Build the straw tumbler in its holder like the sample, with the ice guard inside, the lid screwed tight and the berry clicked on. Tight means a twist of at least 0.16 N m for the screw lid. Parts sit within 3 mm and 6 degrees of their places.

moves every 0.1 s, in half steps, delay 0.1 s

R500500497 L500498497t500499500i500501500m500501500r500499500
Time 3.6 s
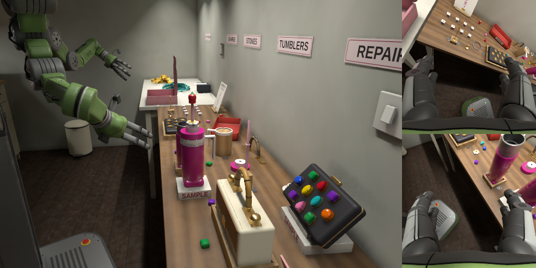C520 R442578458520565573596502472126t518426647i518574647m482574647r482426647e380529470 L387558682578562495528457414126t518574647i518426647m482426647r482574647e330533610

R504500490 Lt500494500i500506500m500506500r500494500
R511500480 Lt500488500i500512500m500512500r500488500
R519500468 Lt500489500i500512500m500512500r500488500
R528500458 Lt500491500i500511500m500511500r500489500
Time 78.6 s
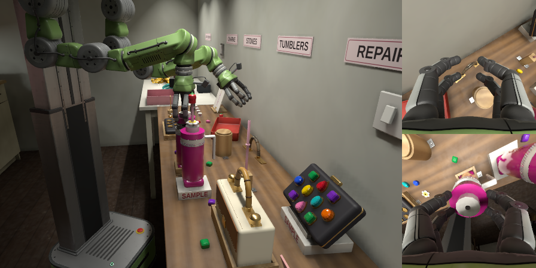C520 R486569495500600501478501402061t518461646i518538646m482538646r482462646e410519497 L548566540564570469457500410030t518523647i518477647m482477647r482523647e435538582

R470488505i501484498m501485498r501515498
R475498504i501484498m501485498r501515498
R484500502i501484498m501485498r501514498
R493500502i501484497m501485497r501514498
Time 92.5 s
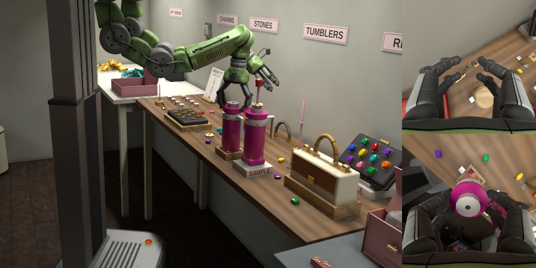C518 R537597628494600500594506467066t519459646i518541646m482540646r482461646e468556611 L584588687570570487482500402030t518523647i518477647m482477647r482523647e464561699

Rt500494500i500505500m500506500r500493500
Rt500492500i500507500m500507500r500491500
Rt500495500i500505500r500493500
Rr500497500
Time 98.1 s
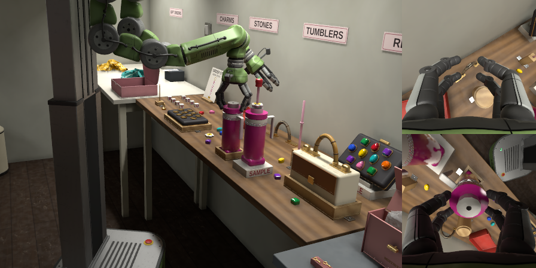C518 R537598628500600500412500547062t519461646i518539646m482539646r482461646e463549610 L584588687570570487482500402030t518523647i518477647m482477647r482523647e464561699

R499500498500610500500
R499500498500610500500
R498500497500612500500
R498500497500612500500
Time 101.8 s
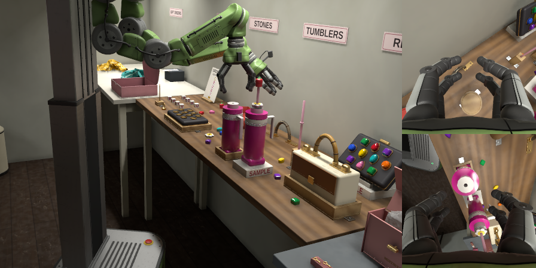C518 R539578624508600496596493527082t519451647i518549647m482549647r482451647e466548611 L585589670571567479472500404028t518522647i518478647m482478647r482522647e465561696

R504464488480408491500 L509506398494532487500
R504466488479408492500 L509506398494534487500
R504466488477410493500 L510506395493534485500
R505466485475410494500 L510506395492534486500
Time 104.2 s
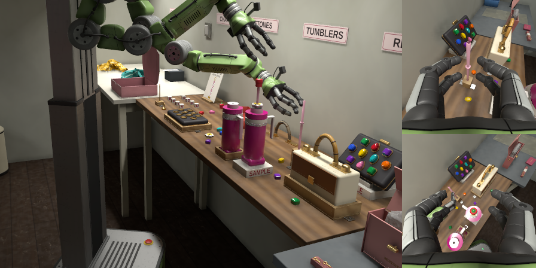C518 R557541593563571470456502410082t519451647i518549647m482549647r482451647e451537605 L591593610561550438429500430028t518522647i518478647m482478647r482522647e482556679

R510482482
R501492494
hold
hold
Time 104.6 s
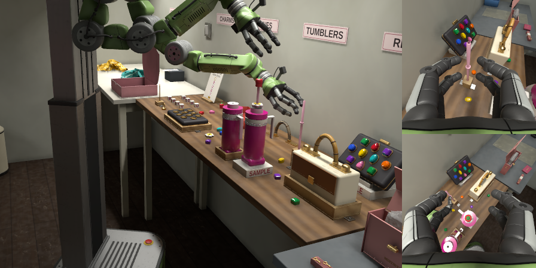C518 R559538589564571470457500410082t519451647i518549647m482549647r482451647e454534604 L591593609561550438429500430028t518522647i518478647m482478647r482522647e482556679

hold
hold
R498500504 L499498503
hold
hold
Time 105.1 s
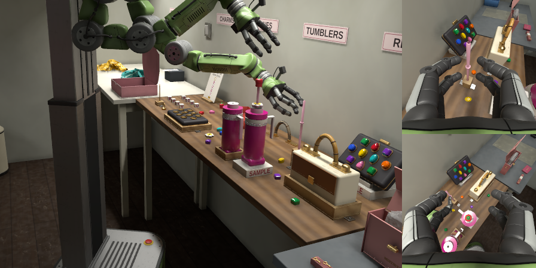C518 R559538589564571470457500410082t519451647i518549647m482549647r482451647e454535604 L591593610561550438429500430028t518522647i518478647m482478647r482522647e482556680

L497498502
hold
hold
L507502493
L518506484
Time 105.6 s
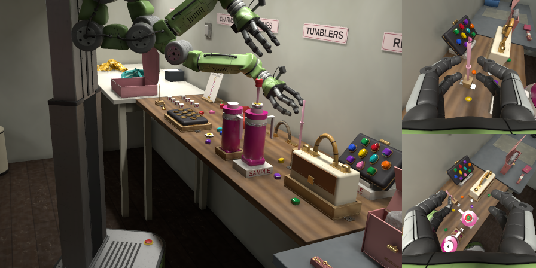C518 R559538589564571470457500410082t519451647i518549647m482549647r482451647e454535604 L591593610561550438429500430028t518522647i518478647m482478647r482522647e482556680

L524508478
L523508476
L520504478502500499500
L515502483
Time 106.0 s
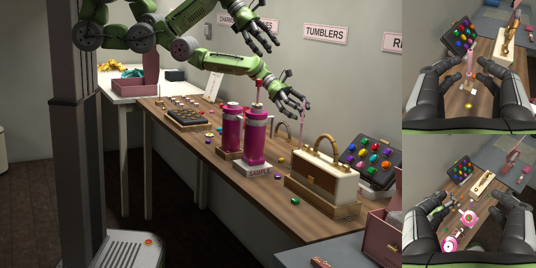C518 R559538589564571470457500410082t519451647i518549647m482549647r482451647e454535604 L597595604561550438429500430028t518522647i518478647m482478647r482522647e489550675

R497498502 L506500491
hold
hold
hold
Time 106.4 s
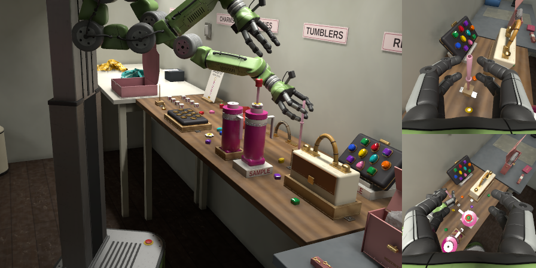C518 R559538589564571470457500410082t519451647i518549647m482549647r482451647e454535604 L598596603561550438429500430028t518522647i518478647m482478647r482522647e491548674

hold
L498498501t500497500i500503500m500503500r500497500
Lt500494500i500505500m500505500r500495500
Li500505500m500505500r500495500
Lt500494500i500505500m500505500r500495500
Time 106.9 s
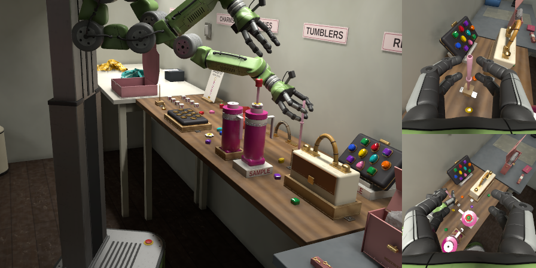C518 R559538589564571470457500410082t519451647i518549647m482549647r482451647e454535604 L598596603561550438429500430023t518519647i518480647m482480647r482520647e491548674

Lt500495500i500505500m500505500r500495500
Lt500495500i500505500m500505500r500495500
Lt500495500i500505500m500506500r500495500
Lt500495500i500505500m500506500r500495500
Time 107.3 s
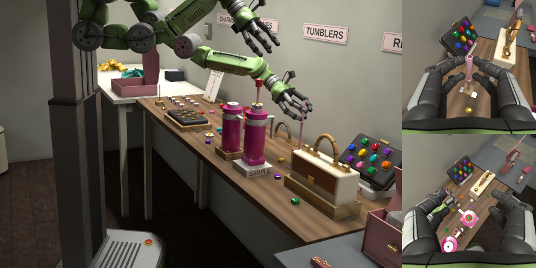C518 R559538589564571470457500410082t519451647i518549647m482549647r482451647e454535604 L598596603561550438429500430009t518512647i518487647m482487647r482514647e491548674

Lt500495500i500505500m500506500r500495500
Lt500495500i500505500m500501500r500499500
Li500505500
Lt500498499i500503499m500506498r500494498
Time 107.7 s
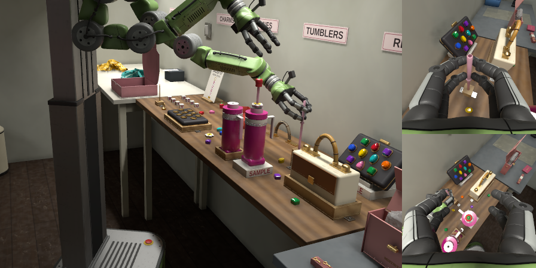C518 R559538589564571470457500410082t519451647i518549647m482549647r482451647e454535604 L598596603561550438429500430000t518506647i518491647m482490648r482511647e491548674

Lt500495497i500508496m500512495r500489496
Lt500497498i500504497m500508497r500493497
hold
hold
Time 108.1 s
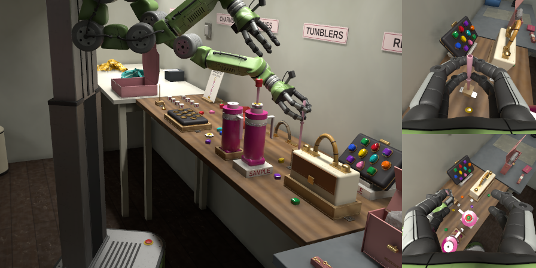C518 R559538589564571470457500410082t519451647i518549647m482549647r482451647e454535604 L598596603561550438429500430000t518505646i518493646m482491647r482511647e491548674

hold
L497496502
hold
hold
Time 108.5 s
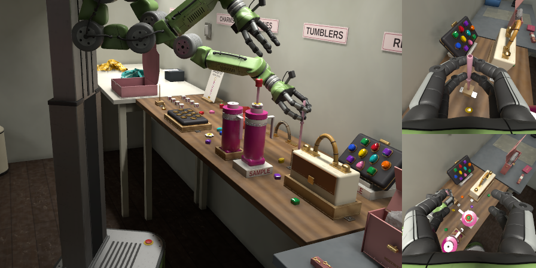C518 R559538589564571470457500410082t519451647i518549647m482549647r482451647e454535604 L598596603561550438429500430000t518505646i518492646m482491647r482511647e491548674

hold
R509498487e521510496 L497476502
R522498472e537514491 L497452502
R536498456e550512485 L497436502
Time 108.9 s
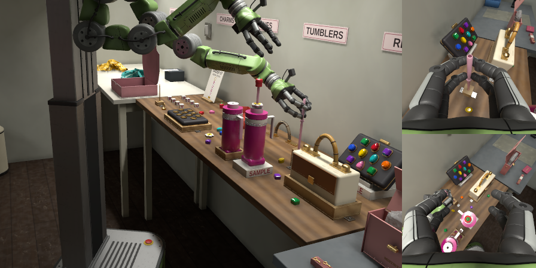C518 R561538587564571470457500410082t519451647i518549647m482549647r482451647e455535603 L598592603561550438429500430000t518505646i518492646m482491647r482511647e491548674

R544498446 L497430499
R539498452 L497424499
R528498466 L492424503500502500500
R511496484 L470422512500504500500
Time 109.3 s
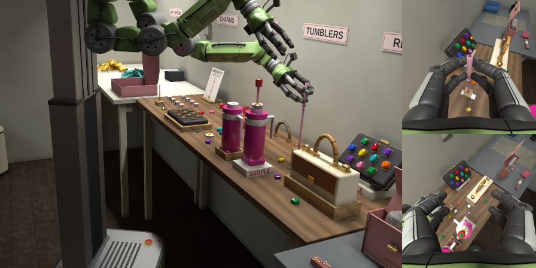C518 R570538577563571470457500410082t519451647i518549647m482549647r482451647e464536600 L598578603561550438429500430000t518505646i518492646m482491647r482511647e489546675

R500496496 L445422522500510500500
L427426531500522500500
L418430535498534501500
R498498504 L416432536498540501500
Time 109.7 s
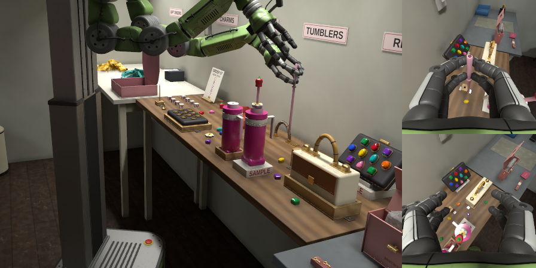C518 R570538575564571470457500410082t519451647i518549647m482549647r482451647e466536599 L586562608554550432422501438000t518505646i518492646m482491647r482511647e483548679

L418432535500542500500
L420434534500544500500t500498499
L418434535500546500500e508488524
L412440536501546502500
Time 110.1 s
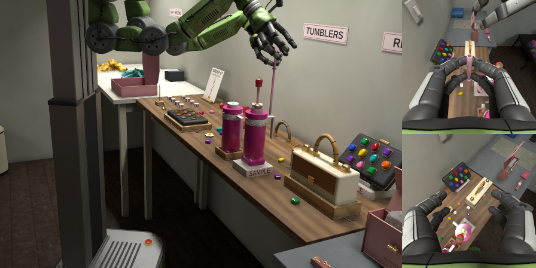C518 R571538576564571470457500410082t519451647i518549647m482549647r482451647e466535599 L569548615532550419407501463000t518505646i518492646m482491647r482511647e480547686

L407450537499542503500
L404468539498534501500
L406486538500524500500
L427500527501514502500
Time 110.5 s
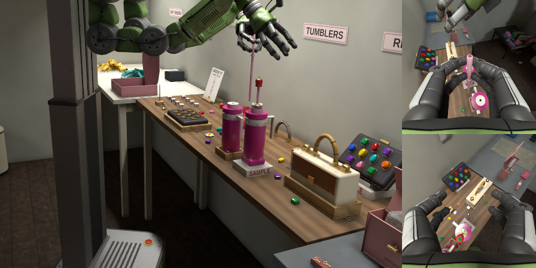C518 R571538576564571470457500410082t519451647i518549647m482549647r482451647e466536599 L549540623511550414401501488000t518505646i518492646m482491647r482511647e477546691

L451506516
L472506508
L484504505498502501500
L492502503
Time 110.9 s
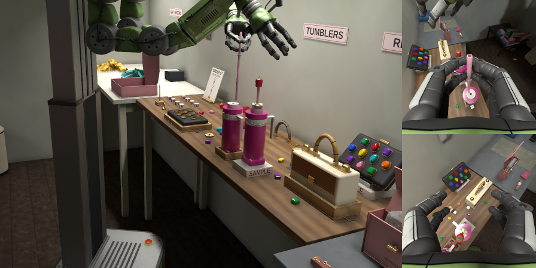C518 R570538576564571470457500410082t519451647i518549647m482549647r482451647e466536599 L540540626507550414400500492000t518505646i518492646m482491647r482511647e470548693

hold
hold
hold
hold
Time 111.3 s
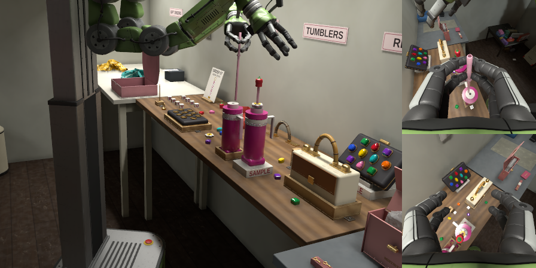C518 R571538576564571470457500410082t519451647i518549647m482549647r482451647e466536599 L540541626507550413400500492000t518505646i518492646m482491647r482511647e470549693

hold
R497498499
L497500499
hold
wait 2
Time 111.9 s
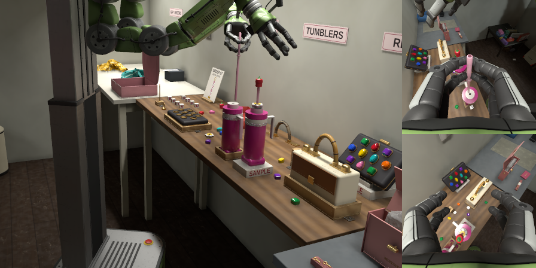C518 R571538576564571470457500410082t519451647i518549647m482549647r482451647e466536599 L540541626507550413400500492000t518505646i518492646m482491647r482511647e470549693

L492502505
L488506507
L488508507
hold
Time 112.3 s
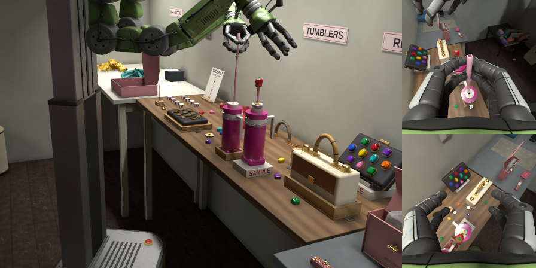C518 R570538576564571470457500410082t519451647i518549647m482549647r482451647e466536599 L538542627507550413400500492000t518505646i518492646m482491647r482511647e468549694

L495502503
R498498501
hold
Lt500498499
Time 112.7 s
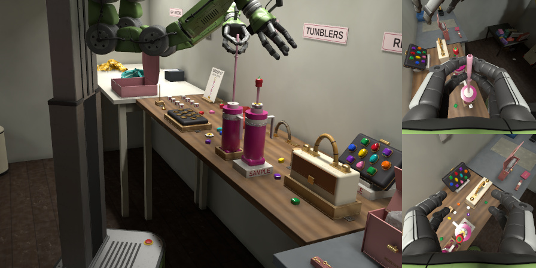C518 R571538576564571470457500410082t519451647i518549647m482549647r482451647e466536599 L538542628507550413400500492000t518505646i518492646m482491647r482511647e467550694

hold
hold
L497504499
L497508499
L496510500
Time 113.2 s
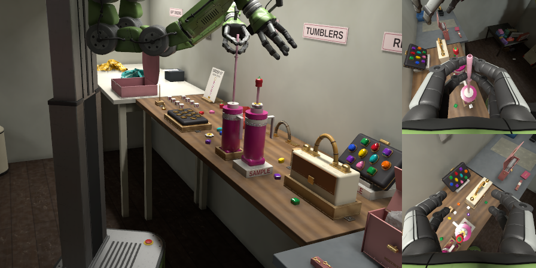C518 R571538576564571470457500410082t519451647i518549647m482549647r482451647e466536599 L538543628507550413400500492000t518505646i518492646m482491647r482511647e467550694

L497508502
L498506501
hold
hold
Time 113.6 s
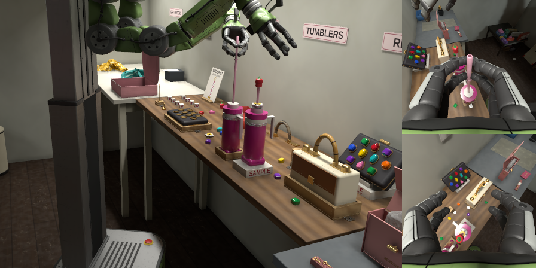C518 R571538576564571470457500410082t519451647i518549647m482549647r482451647e466536599 L538545628507550413400500492000t518505646i518492646m482491647r482511647e467551694

hold
L496516500
L497538502
L498560501
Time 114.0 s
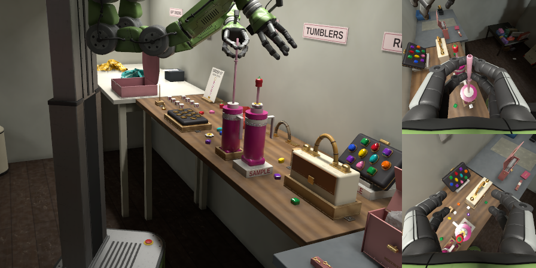C518 R571538576564571470457500410082t519451647i518549647m482549647r482451647e466536599 L538547627507550413400500492000t518505646i518492646m482491647r482511647e466551694

L498572501
L497580499
L498582501
L497582502
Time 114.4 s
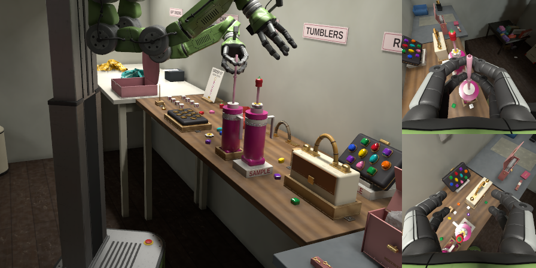C518 R571538576564571470457500410082t519451647i518549647m482549647r482451647e466536599 L538563627507550413400500492000t518506646i518492646m482491647r482511647e462557695

L497580502
L497572499
L498564501
L498546501
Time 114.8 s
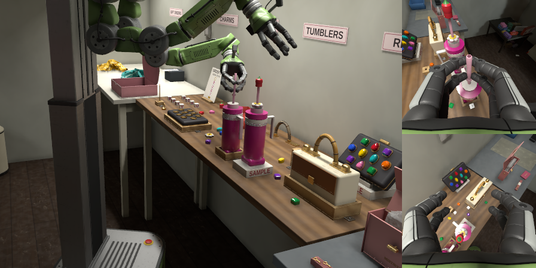C518 R571538576564571470457500410082t519451647i518549647m482549647r482451647e466536599 L538579627507550413400500492000t518506646i518492646m482491647r482511647e459561696

L497530502
L497512499
hold
L498498501
